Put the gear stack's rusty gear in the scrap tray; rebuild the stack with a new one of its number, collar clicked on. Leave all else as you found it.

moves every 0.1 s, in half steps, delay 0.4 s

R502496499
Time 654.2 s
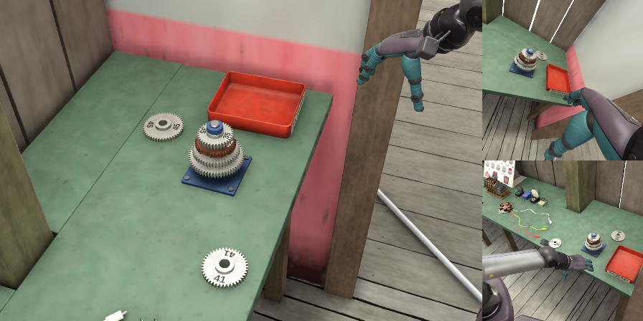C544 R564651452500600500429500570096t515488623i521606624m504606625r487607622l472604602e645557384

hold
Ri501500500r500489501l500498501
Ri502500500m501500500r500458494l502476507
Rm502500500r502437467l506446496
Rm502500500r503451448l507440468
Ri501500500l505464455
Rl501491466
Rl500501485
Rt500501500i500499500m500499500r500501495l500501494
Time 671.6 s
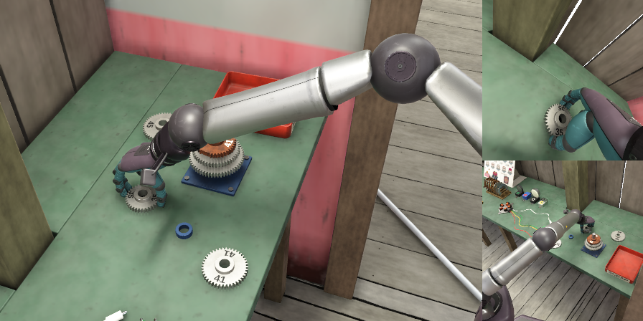C544 R449702436499600500409499542065t515508625i524588626m506588625r490543556l478542551e557613417

R504496498t500499500i500501500r500499503l500500503
R504476498t500499500i500503500m500501500r500500502l500500502
R504452500t500497500i500507500m500505500r500500502
R505412502t500494500i500507500m500508500r500500502l500500502
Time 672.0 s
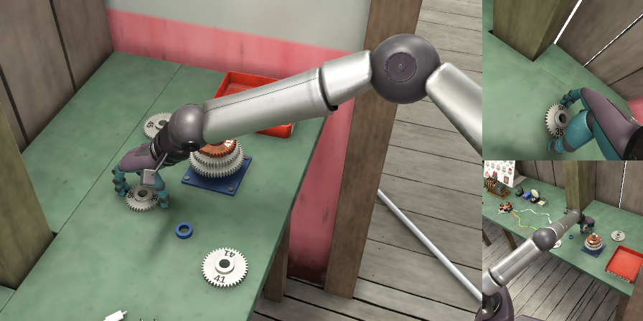C544 R449702436499600500409499542078t515500625i524592626m506593625r490541560l478540554e557613417

R509380505i500505500r500500502
R517360508l501500501
R527354512500502500500
R544360522500506500500l501499500e553432508
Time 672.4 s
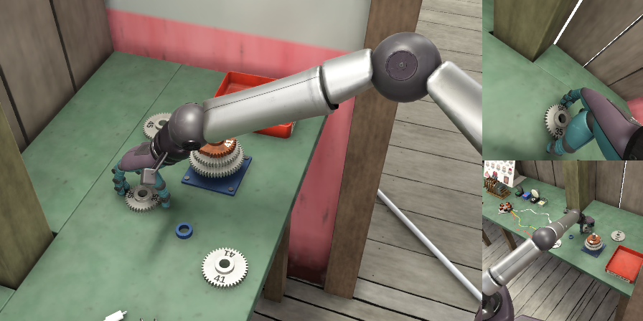C544 R449700436499600501409499542083t515497624i524596626m506595625r490541564l478540558e557612417

R564370533500510500500r500499500
R588398547500514500500
R610428557499516498500
R624458564499518498500
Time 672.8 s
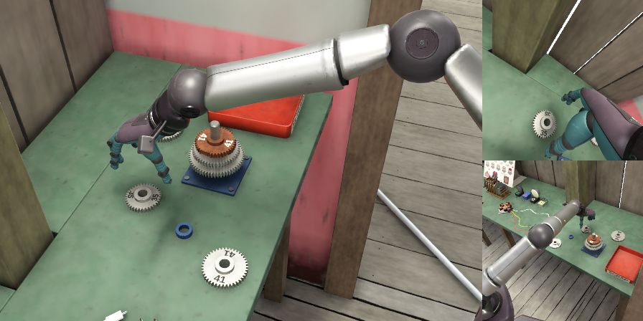C544 R451682438499600501409499542094t515492624i524601626m506601625r490541566l479540559e562602417

R630482568500520500500
R619510564500520500500e575460511
R601538552498518501500
R570568535
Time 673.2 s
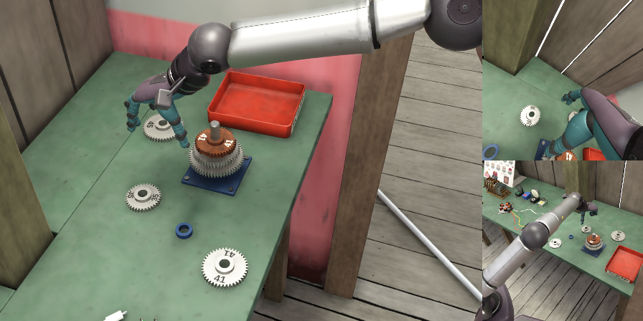C544 R462665444499600501412499547094t515492624i524601626m506601625r490540566l479539559e573590418

R539588520
R518588507
R507576501
R504556498
